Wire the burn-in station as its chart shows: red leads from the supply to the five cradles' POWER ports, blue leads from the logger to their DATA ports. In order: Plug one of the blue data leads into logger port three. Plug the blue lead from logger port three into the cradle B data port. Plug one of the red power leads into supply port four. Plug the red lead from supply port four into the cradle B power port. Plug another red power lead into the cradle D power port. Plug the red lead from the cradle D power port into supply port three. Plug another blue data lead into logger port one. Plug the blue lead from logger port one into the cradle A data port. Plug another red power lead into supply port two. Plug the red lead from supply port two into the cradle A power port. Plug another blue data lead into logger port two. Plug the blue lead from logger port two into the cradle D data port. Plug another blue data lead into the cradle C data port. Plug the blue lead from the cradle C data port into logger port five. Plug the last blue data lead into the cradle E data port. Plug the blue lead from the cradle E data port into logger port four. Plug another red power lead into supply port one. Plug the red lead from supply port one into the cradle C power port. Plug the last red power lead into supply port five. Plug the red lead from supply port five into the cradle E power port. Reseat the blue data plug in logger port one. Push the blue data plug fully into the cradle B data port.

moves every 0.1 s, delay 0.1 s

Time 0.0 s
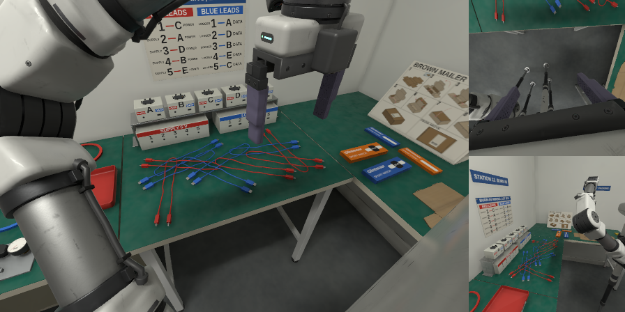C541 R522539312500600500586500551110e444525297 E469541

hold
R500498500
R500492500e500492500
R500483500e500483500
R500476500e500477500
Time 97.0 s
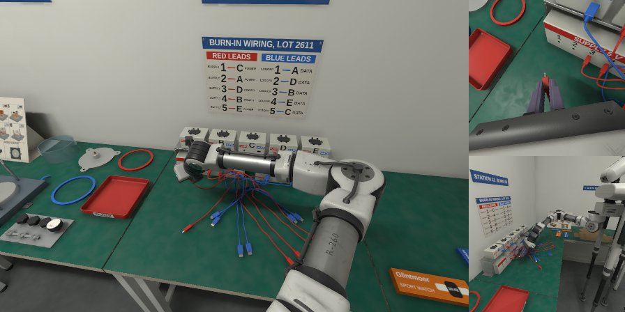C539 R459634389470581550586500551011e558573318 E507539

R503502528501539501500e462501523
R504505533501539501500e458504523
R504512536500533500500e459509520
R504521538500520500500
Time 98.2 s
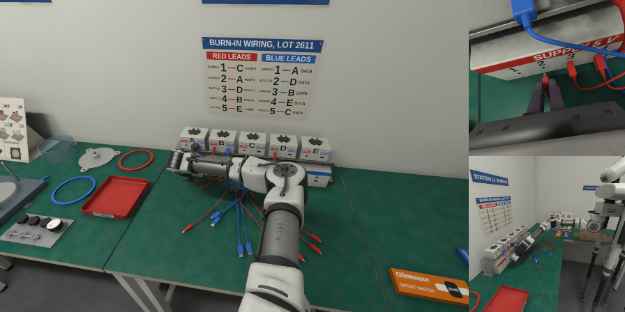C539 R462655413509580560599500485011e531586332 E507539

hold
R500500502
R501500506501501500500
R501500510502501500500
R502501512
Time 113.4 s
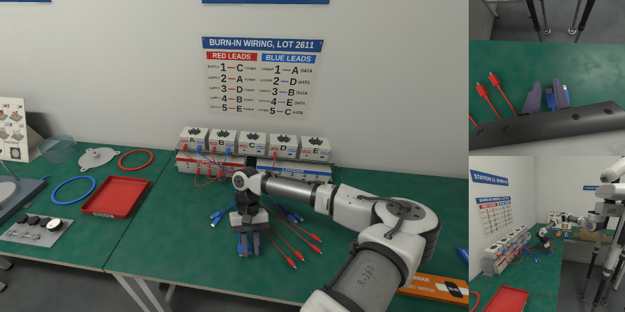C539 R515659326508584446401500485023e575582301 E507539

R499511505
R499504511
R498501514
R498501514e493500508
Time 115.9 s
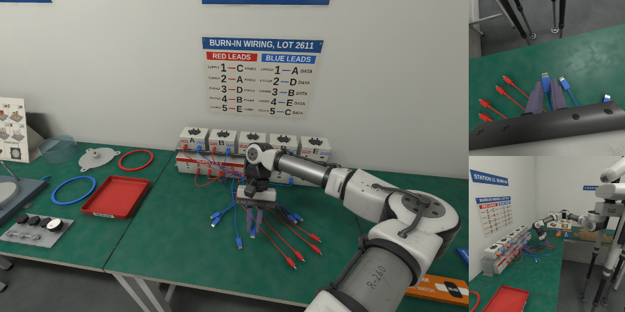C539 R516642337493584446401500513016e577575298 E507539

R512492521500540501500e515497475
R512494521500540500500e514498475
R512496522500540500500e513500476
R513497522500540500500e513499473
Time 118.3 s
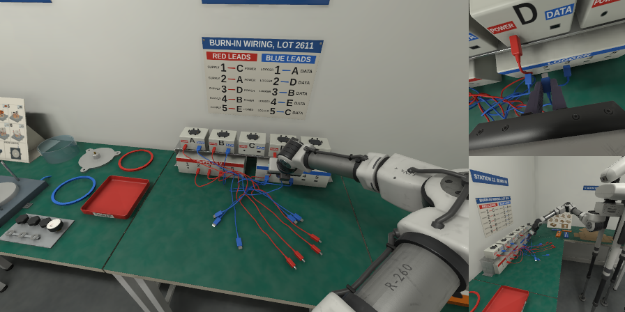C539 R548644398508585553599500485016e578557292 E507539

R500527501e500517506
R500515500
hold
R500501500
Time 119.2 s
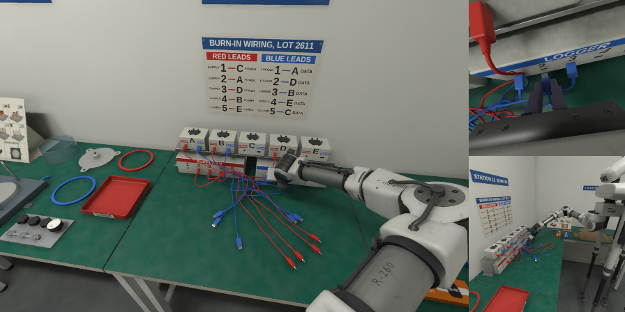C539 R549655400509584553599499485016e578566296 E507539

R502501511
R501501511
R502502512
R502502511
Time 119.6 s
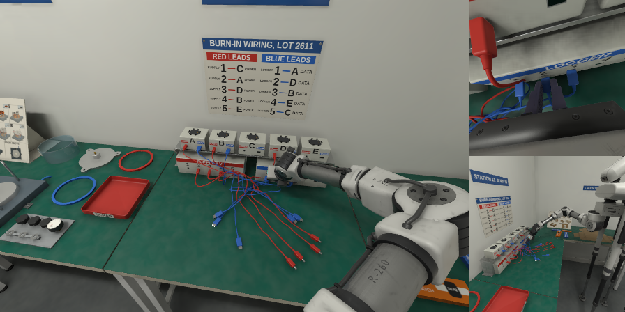C539 R550655403509584554599499484016e577567298 E507539

hold
hold
R501502503
R500501499
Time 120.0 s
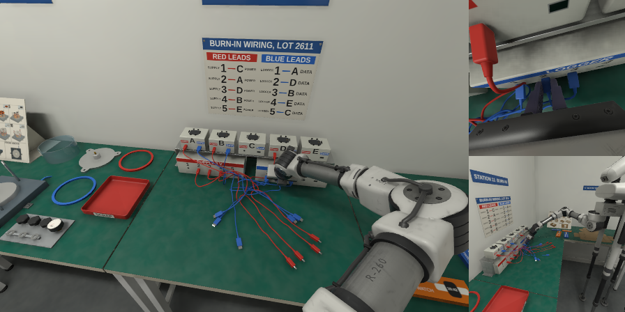C539 R550655405509584553599499484016e576568299 E507539

R500501498
hold
R500501499500500500500
hold
R500501498500500500510
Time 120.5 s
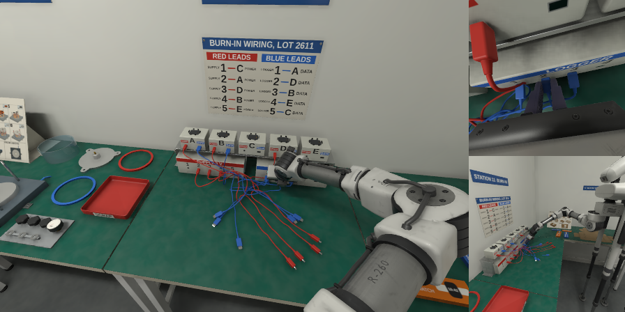C539 R550655404510583555599499484016e577568297 E507539

Re499498501
hold
hold
hold
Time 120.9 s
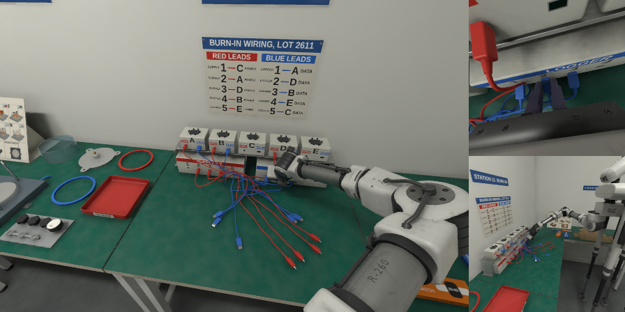C539 R550655404510583555599499484016e577567297 E507539

hold
R500498499
R499490492
R498479484
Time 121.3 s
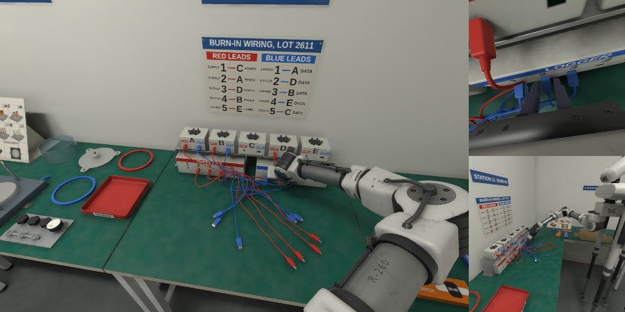C539 R550655403510583555599499484026e577567297 E507539

R496468475e507472479
R494463470500498500500
R491462464500489500500e515479461
R487465461500479501500e522496450
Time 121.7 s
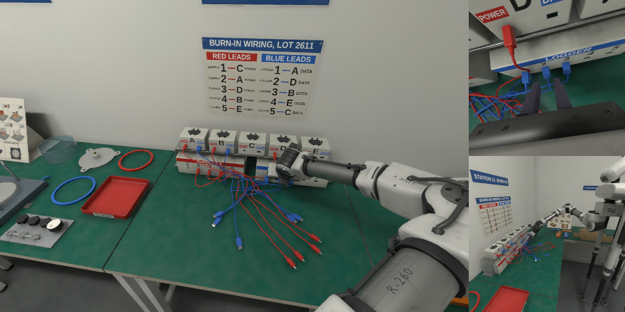C539 R548643394509583555599499485026e580557289 E507539

R484475463500469501500e522508451
R482486468500462500500e516513462
R481494474500459500500
R482498477500458500500
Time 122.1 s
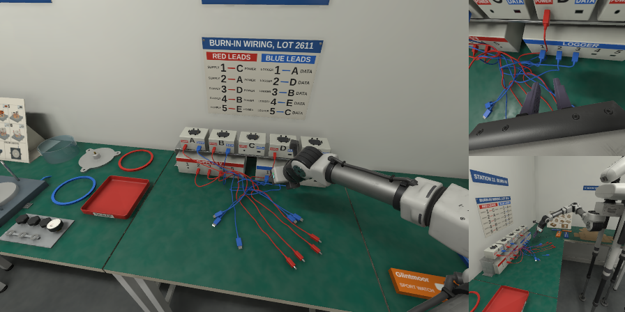C539 R542633380491583555598499518026e588558270 E507539

R483501479500458500500
R483503481500458500500e505538501
R482505482500458500500e501532509
R482506482500459500500e498527515
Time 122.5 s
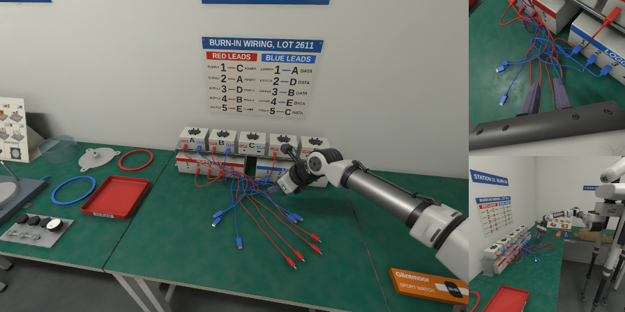C539 R534632370459584536566499575026e591572265 E507539

R483506482500459500500e495524521
R484506482500459500500e492516527
R484507483500459499500e490513529
R484506483501459499500e488509531
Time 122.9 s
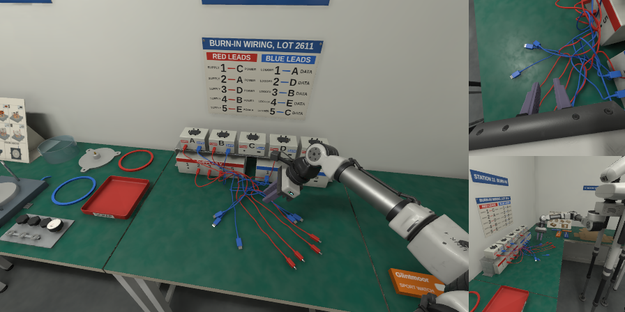C539 R528635363446583511519500598026e590582273 E507539

R484506482501459500500e486504533
R484507482500459500500e485502532
R484507482500459499500e483497533
R484507482500459499500e482492532
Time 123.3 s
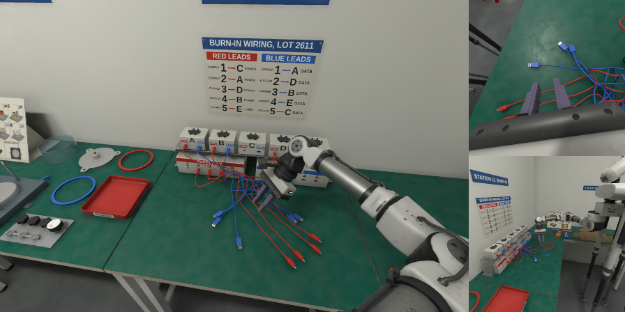C539 R520637355451584475453499589026e584584286 E507539

R484508482500459500500
R485510483500460500500e480500529
R485511484501460500500e479499528
R484514483501460499500e479492526
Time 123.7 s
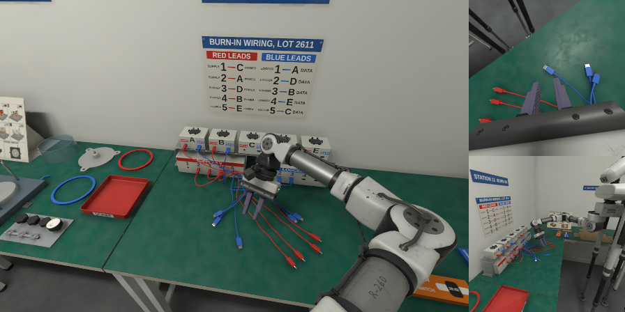C539 R514640348470584454415500553026e576582299 E507539

R485521483500461499500e477490527
R487526486500465500500e479496523
R491528491500477500500
R496524496500490500500
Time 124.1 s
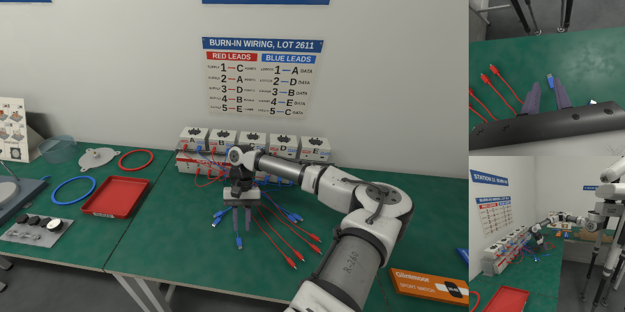C539 R508649340504584445400500493026e567580310 E507539

R499514499
hold
R500500500501500500500
hold
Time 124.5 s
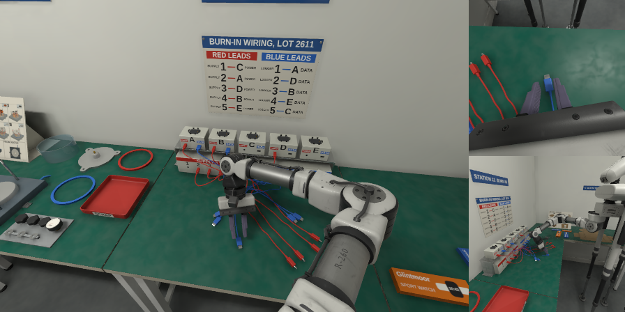C539 R506655339509584446401500484026e565583312 E507539

hold
R500509500
R500517499
R500520499e498508501
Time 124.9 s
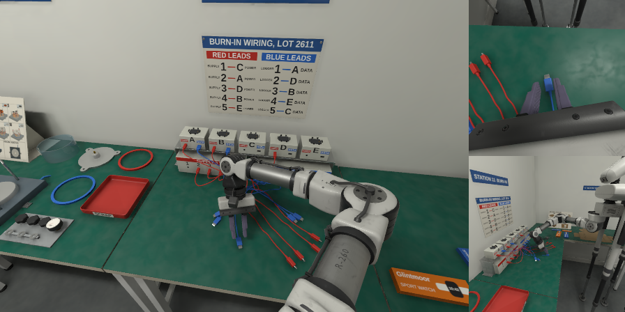C539 R506655339509584447401500483026e565584312 E507539

R500516499
R500509500
hold
hold
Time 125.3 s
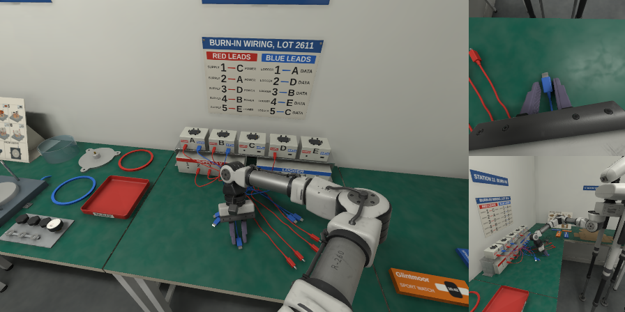C539 R506663339509584446401500483026e565587312 E507539

R500502500500500501474
hold
hold
R500502500500500500500
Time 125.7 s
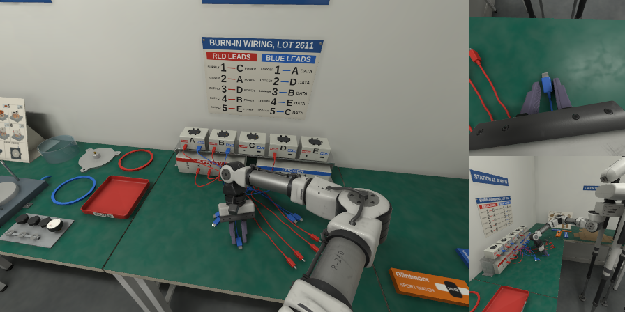C539 R506663339509584446401500483026e565587312 E507539

hold
hold
R499495499
R499482498
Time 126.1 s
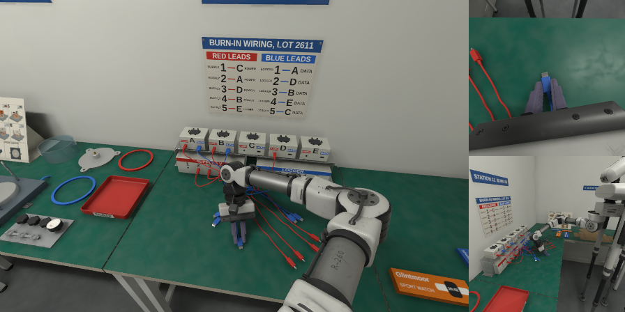C539 R507662339510584446401501483016e565587312 E507539

R502465499500504501500e508480494
R505452502500510500500e511474491
R509452507499520500500
R514462513499530500500e519484479
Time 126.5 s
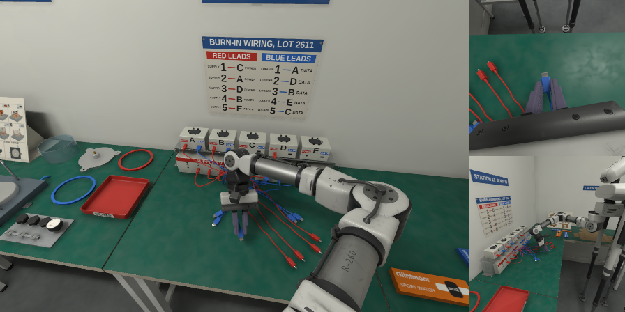C539 R508647339504584446400500493016e568581310 E507539

R518474518499537500500e519490478
R519480521500540500500e520493475
R518484522500540501500e518495476
R519488521500540500500e518497474
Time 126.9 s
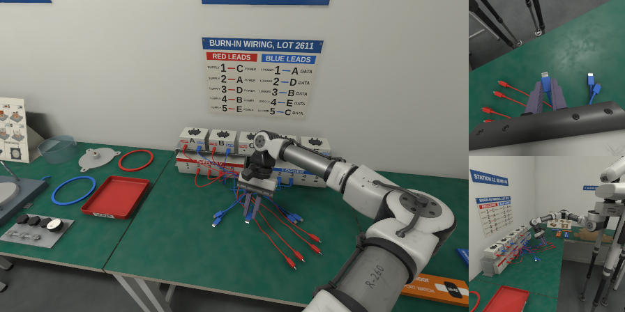C539 R515636347475584452411500546016e575576301 E507539

R519490522500540500500e517495473
R519492522500540500500e516496473
R519493522500539500500e515497472
R519493522500539500500e513493473
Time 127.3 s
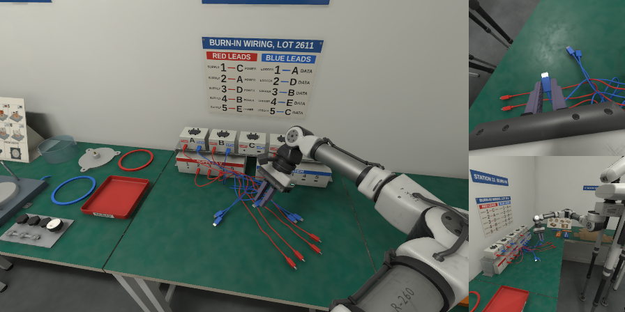C539 R522633355455584470445500583016e582574290 E507539

R519493522500540500500e512491472
R520493522500540500500e510489474
R520493522500540500500e508485475
R520493522500540500500e505481479
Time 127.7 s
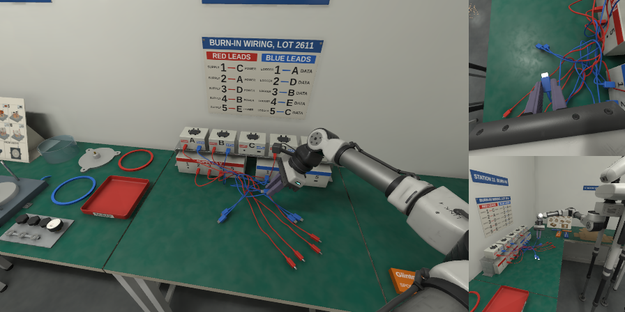C539 R531629366446584504507500600016e587571279 E507539

R519493522500540500500e503478480
R520493522500540500500e499472486
R520494522500539500500e494464492
R520493523500540500500e490464499
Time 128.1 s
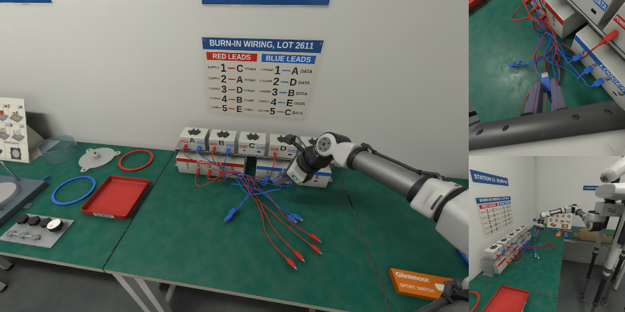C539 R538627374455584530555500584016e588561271 E507539

R520494524500540500500e491475503
R520495524499540500500e493488508
R521496526499540500500e495499514
R522497529500540500500e496511522
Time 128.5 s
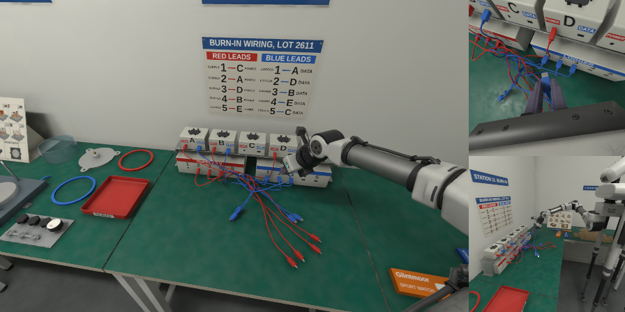C539 R548624385482585550594500533016e585551272 E507539

R520502533500536500500e495517528
R517511538500528500500
R513516537500517500500
R508515529500508500500
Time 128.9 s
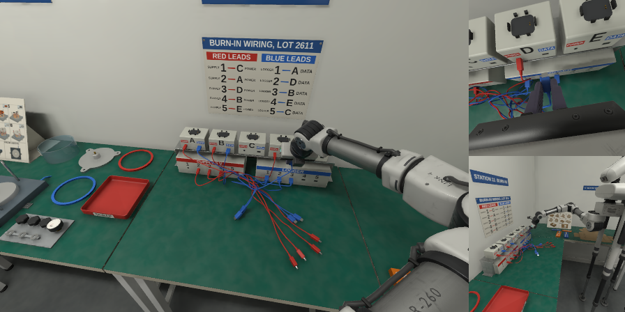C539 R556627400506585553599500488016e582556283 E507539

R504511517
R501505507
hold
hold
